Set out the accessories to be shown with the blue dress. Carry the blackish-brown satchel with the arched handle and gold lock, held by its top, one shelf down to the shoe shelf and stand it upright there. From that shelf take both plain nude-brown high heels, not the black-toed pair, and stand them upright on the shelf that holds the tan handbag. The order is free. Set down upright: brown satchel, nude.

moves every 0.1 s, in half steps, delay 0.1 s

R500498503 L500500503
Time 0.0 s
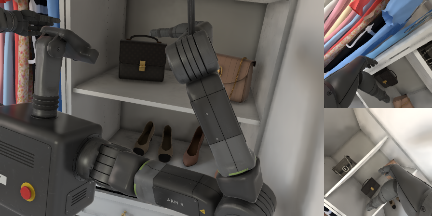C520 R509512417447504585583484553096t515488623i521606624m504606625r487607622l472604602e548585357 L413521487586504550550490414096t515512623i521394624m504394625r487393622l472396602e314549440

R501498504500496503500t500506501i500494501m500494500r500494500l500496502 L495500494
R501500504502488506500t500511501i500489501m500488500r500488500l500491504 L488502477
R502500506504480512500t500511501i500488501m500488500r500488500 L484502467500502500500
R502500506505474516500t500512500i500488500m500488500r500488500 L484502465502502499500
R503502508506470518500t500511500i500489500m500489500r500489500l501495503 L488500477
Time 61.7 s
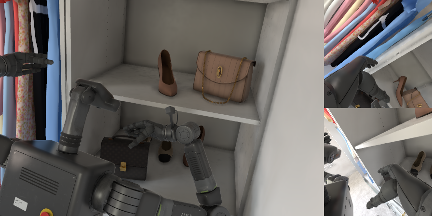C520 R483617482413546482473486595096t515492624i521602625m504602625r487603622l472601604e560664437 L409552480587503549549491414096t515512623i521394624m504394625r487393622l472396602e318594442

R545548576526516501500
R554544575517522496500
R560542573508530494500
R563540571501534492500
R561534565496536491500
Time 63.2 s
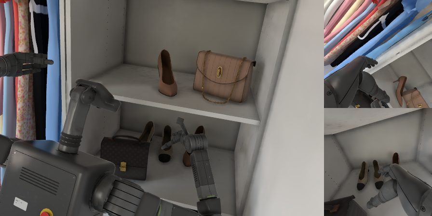C520 R525643532437562547551487585096t515492624i521602625m504602625r487603622l472601604e558670431 L409552480587503549549491414096t515512623i521394624m504394625r487393622l472396602e318594442

R538514536488536501500
R536512536491536501500
R534512534491538501500
R532512534492538503500
R530510532494538502500
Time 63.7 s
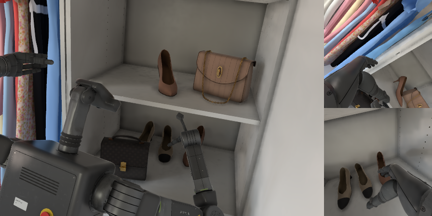C520 R537647542455566560577496563096t515492624i521602625m504602625r487603622l472601604e557669439 L410552480587503549549491414096t515512623i521394624m504394625r487393622l472396602e318594442

R529510533494538502500
R526508533495538503500
R525510531497538502500
R524512530497538502500
R524510530498538501500
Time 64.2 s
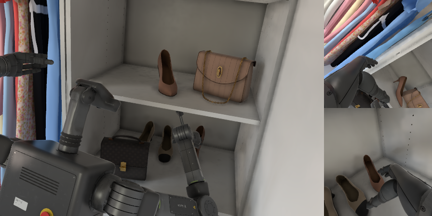C520 R545650551475568569594501533096t515492624i521602625m504602625r487603622l472601604e552668450 L409552480587503549549491414096t515512623i521394624m504394625r487393622l472396602e318594442

R521508529498538501500
R518510529498538501500
R518510529500538500500
R517510530500538500500
R517510530500538500500
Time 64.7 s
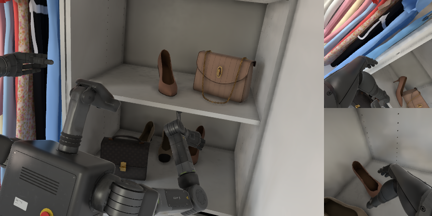C520 R552654560500569573600502498096t515492624i521602625m504602625r487603622l472601604e545667462 L409552480587503549549491414096t515512623i521394624m504394625r487393622l472396602e318594442

R515510531502538499500
R515512531500538497500
R514512530500536497500e463474544
R511514529500530497500
R511514526500524497500
